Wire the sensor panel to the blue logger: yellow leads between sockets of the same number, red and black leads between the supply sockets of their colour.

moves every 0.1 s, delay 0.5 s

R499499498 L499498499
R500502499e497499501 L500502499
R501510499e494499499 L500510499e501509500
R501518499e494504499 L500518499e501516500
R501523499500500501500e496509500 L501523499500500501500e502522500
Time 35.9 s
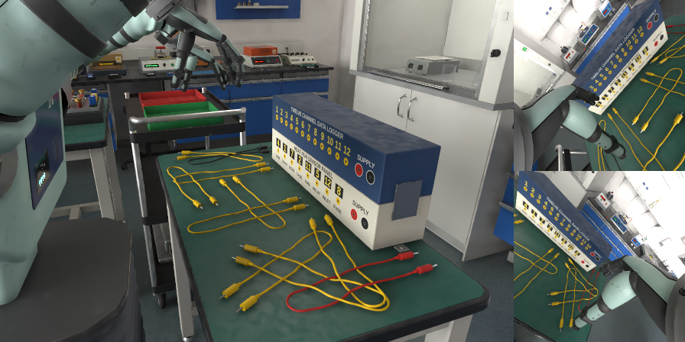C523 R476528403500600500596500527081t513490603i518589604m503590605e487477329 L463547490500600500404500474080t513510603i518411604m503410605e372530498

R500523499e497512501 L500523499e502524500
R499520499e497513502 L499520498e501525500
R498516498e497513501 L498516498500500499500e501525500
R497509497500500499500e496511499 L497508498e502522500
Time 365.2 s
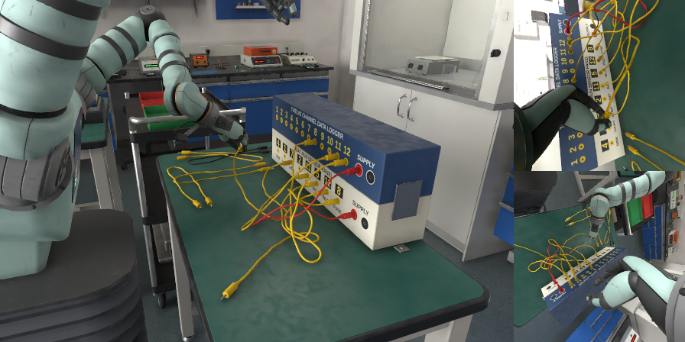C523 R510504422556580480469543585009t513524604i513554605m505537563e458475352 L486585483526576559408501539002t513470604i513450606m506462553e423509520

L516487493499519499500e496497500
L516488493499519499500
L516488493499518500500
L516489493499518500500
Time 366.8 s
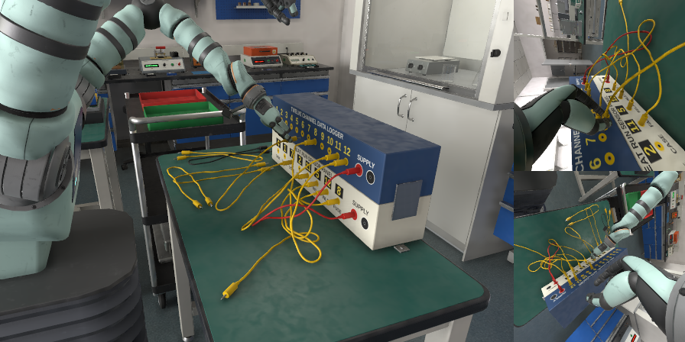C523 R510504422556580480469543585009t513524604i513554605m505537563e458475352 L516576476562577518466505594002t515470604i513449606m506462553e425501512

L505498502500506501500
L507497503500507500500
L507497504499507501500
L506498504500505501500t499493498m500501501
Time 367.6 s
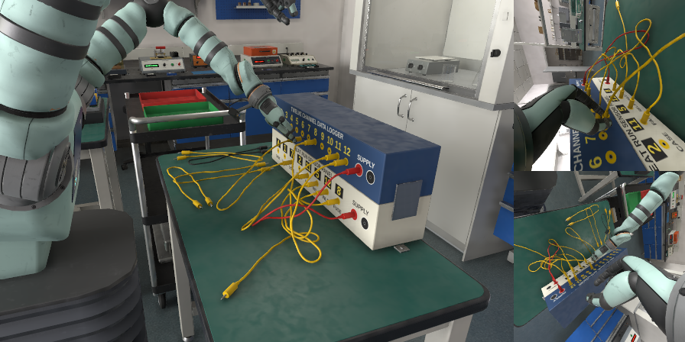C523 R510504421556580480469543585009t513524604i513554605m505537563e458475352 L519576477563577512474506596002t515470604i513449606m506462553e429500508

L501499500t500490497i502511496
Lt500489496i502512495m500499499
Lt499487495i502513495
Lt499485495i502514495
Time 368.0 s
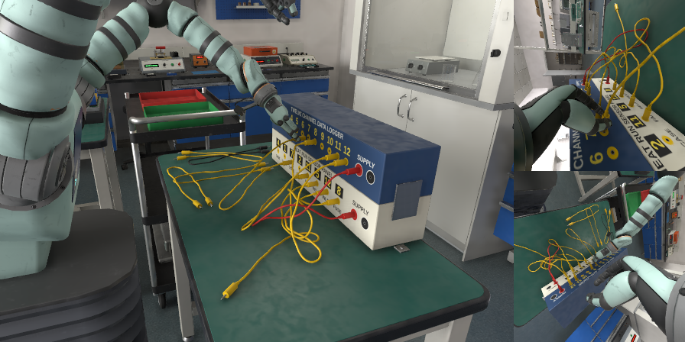C523 R510504422556580480469543585009t513524604i513554605m505537563e458475352 L521576478562577511477505597001t514470605i513449606m506463553e431500506

L501498500t499484494i503516494
L502499501
L504499502e504506502
L505499503i502517493e505507502
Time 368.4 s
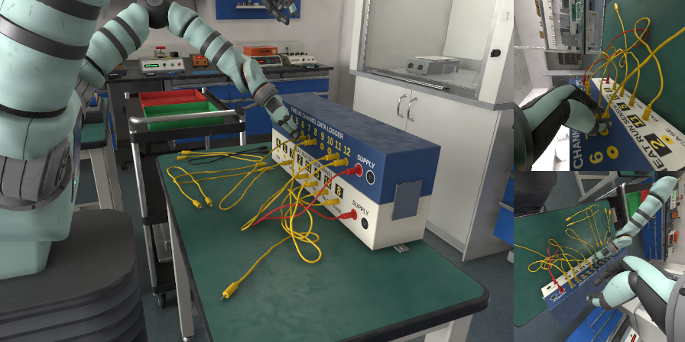C523 R510504422556580480469543585009t513524604i513554605m505537563e458475352 L521576478562578510477505597001t515470604i513450605m506462553e431501506

L506500503e505507501
L505500502e504506501
L504499502
L504499502
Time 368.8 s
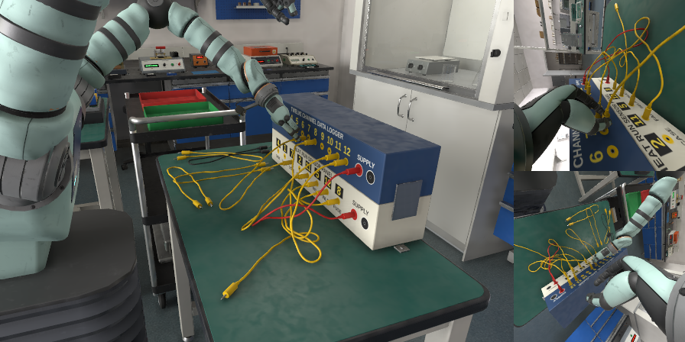C523 R510504422556580480469543585009t513524604i513554605m505537563e458475352 L522576478562578510477505597001t515469604i514450606m506462553e432501506

hold
Lt496486494
Lt496486495i502516494
L502499501t498493498i501508498
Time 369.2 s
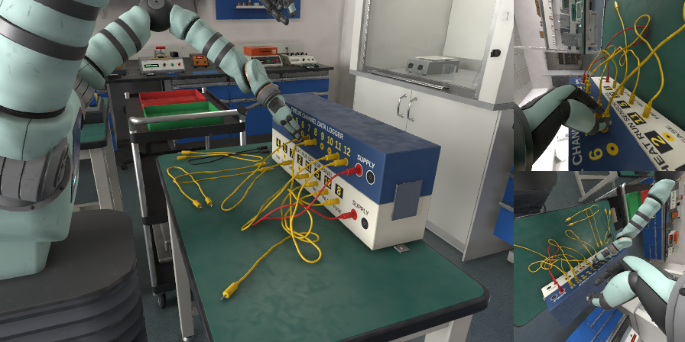C523 R510504421556580480469543585009t513524604i513554605m505537563e458475352 L523576479562578510477505597000t516469604i514450605m506462553e432503507

L499498499t500501500i501500500
L498498499t500501500i500499500
Lt500502500i500499500
Lt500502500i500498500
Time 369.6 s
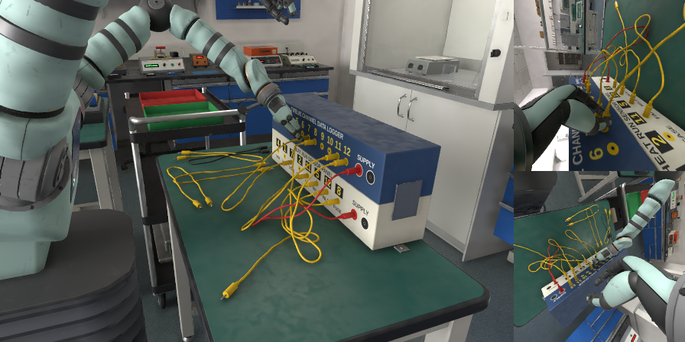C523 R510504421556580480469543585009t513524604i513554605m505537563e458475352 L523576479562578510477505597000t516469604i514450605m506462553e433503507

Lt500503500i500497500
L498499498500498499500t498505500i499496499m500501504
L497500497500494499500t497505500m500501505
L495500496500491499500i499499500m500500505
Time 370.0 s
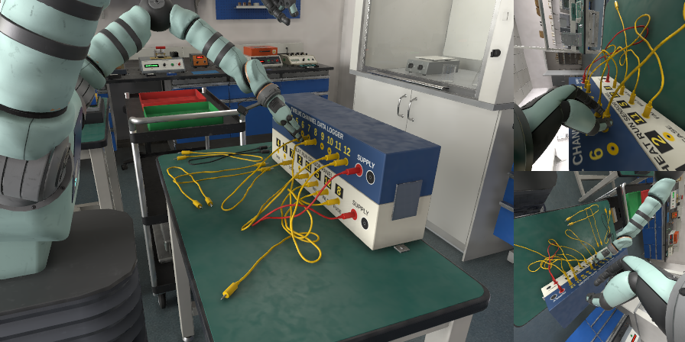C523 R511504422556580480469543585009t513524604i513554605m505537563e458475352 L523576479562578510477505597003t517471604i514448606m506462553e432502507

L493500496501488498500t498502500m500500503
L493501495501488498500
L494500496501490498500m499500502
L496499498501493499500
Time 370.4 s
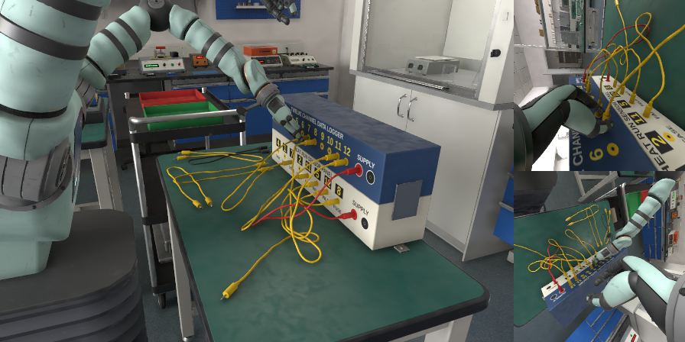C523 R510504422556580480469543585009t513524604i513554605m505537563e458475352 L523576478563577512475505597008t516475604i513445605m506463555e431502508

Lm500500502
Lm500500502
hold
Li500502500m500500502
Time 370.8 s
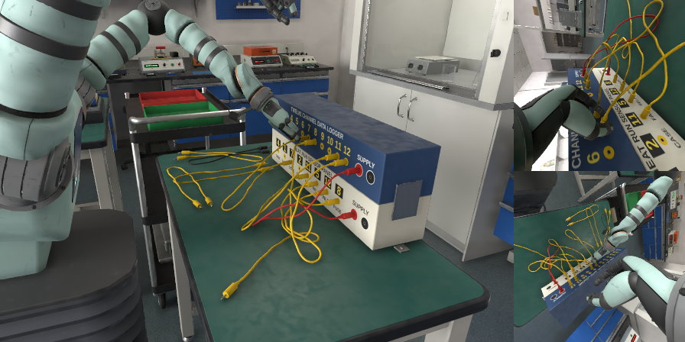C523 R510504422556580480469543585009t513524604i513554605m505537563e458475352 L520577477561575523459505591011t513477604i512444606m506463558e428505513

Lt500496500i501506500
Li501506500
Lt500496500i501506500
Lt499496500i500506500
Lt499496500i500506500
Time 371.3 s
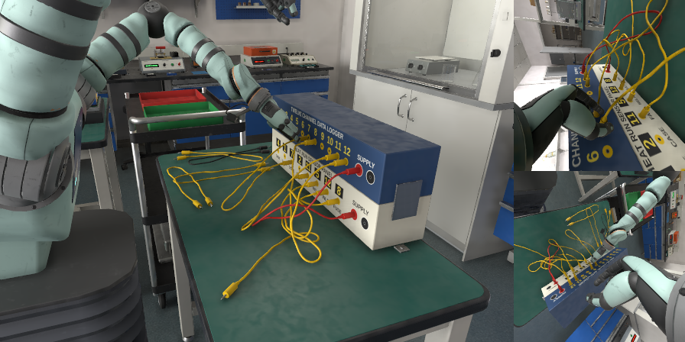C523 R510504422556580480469543585009t513524604i513554605m505537563e458475352 L520577477561575526455505589011t513477604i512444606m505463561e428507515

Lt499496500
Lt500496500i500501499
Lt501499500i501504499
Lt501496498i502509497m500500499
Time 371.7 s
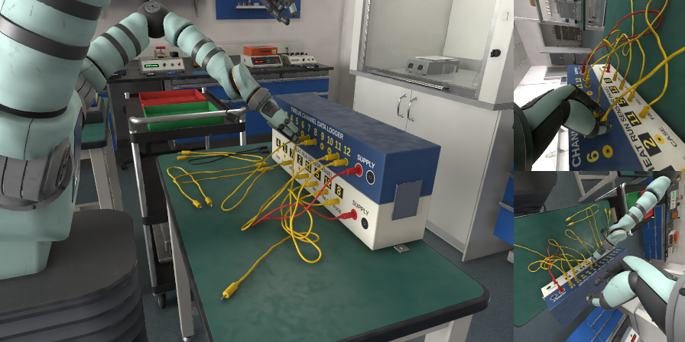C523 R510504422556580480469543585009t513524604i513554605m505537563e458475352 L520577477561575526455505589004t513473604i513450606m505463562e428507515

L499499499t501492497i502513496m500500497
Lt501489496i502514495
Lt501491497i502511496m500500497
Lt500494498i501507497m500500497
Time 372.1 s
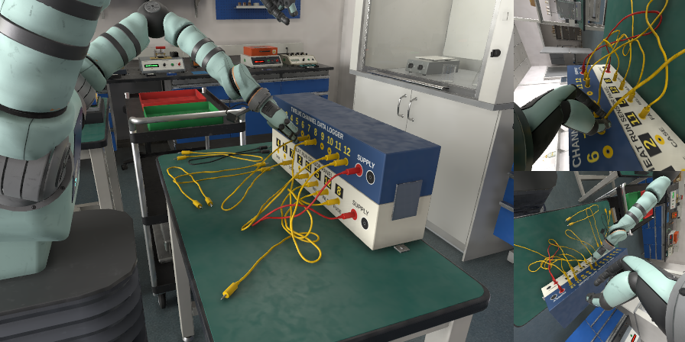C523 R510504422556580480469543585009t513524604i513554605m505537563e458475352 L520577477561575526455505589000t512470605i513453606m505463562e428507515

Lt501495499i501506498
Lm500500497
hold
Lm500500499
hold
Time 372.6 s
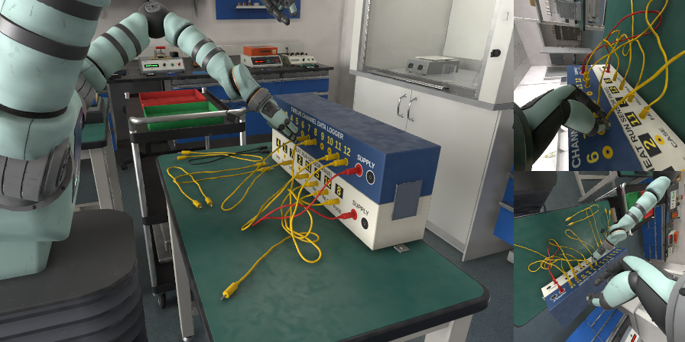C523 R510504422556580480469543585009t513524604i513554605m505537563e458475352 L520577477561575526455505589000t513470604i515456606m505463559e428507515

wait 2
L499499499499501502500
L500497500498501504500
L502496501498500504500
L504496502
L505498502500500501500t500494498i501507497
L507499503t500492498i501508497
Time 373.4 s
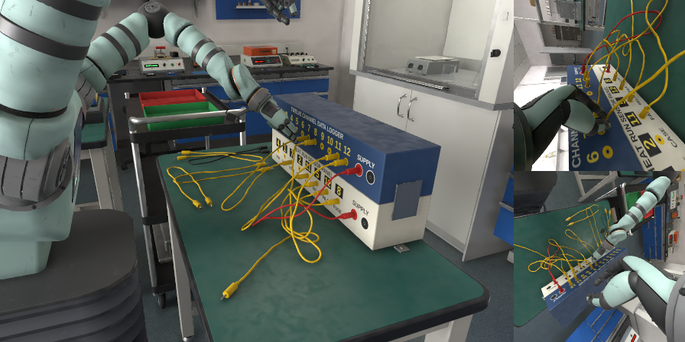C523 R510504422556580480469543585009t513524604i513554605m505537563e458475352 L520577477560575526455505589000t512471605i514455606m505463556e428507515

L508500504i501508497m500500499
L508500505t499489497i501509497m500500498
L508501505t499487496i501509497
Lt499486495i501510496m500499498
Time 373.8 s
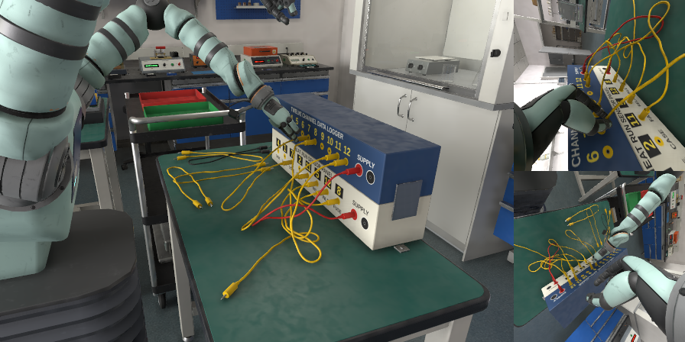C523 R510504421556580480469543585009t513524604i513554605m505537563e458475352 L521577477557579524456505590000t514471605i515456606m505463556e429502509

Lt499485496
L507501505t499484495i501511495
hold
hold
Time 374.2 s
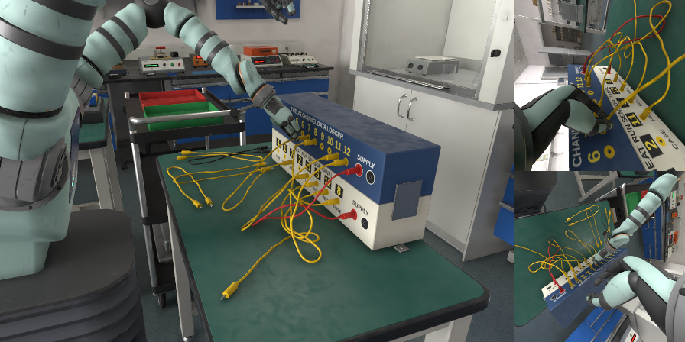C523 R509503421556580480469543585009t513524604i513554605m505537563e458475352 L521576477557579523456505590000t515473605i515459605m505463554e431501506

hold
L508501507
L509502507
L510502507
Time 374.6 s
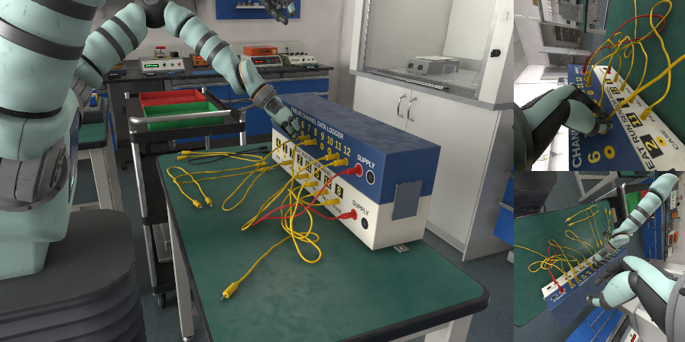C523 R510504421556580480469543585009t513524604i513554605m505537563e458475353 L521576477556579523456505590000t515474605i514460604m505462553e431501506

L509502507
hold
hold
hold
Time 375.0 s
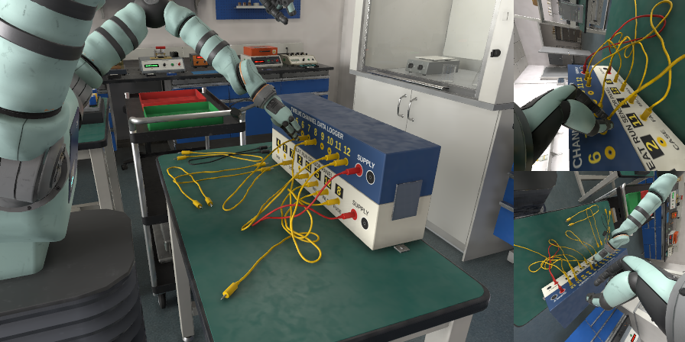C523 R509504421556580480469543585009t513524604i513554605m505537563e458475353 L522576477556579523456505590000t515474605i515460604m505462553e432501506

L505502506
L503502505
L500501504
L498501503
L496500502
L495500501
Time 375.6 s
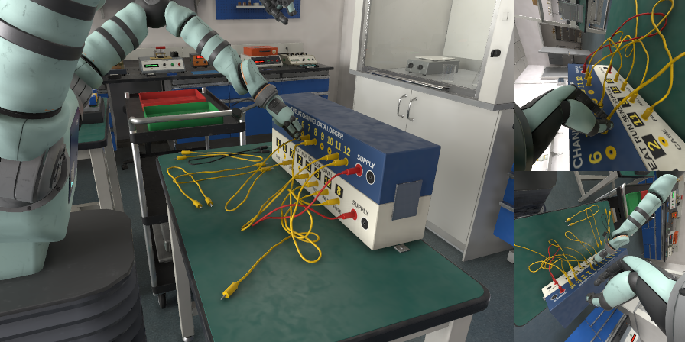C523 R510504421556580480469543585009t513524604i513554605m505537563e458475353 L523576477557579523456505590000t515474605i515460605m505462553e432501505

hold
hold
Li502513495
Lt501491497i501508497m500501502
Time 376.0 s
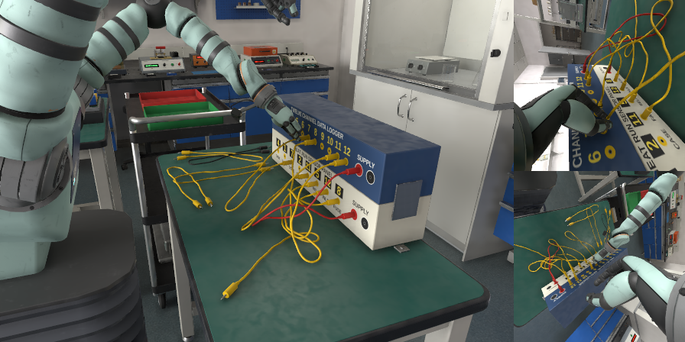C523 R511504421556580480469543585009t513524604i513554605m505537563e458475353 L522576477557579524456505590000t514472605i514458605m505462553e431501507

Lt501499499i500498499m500502506
Lt500505500i499491500m500500507
Lt500506500i499490499m500499506
Li499491499m500499503
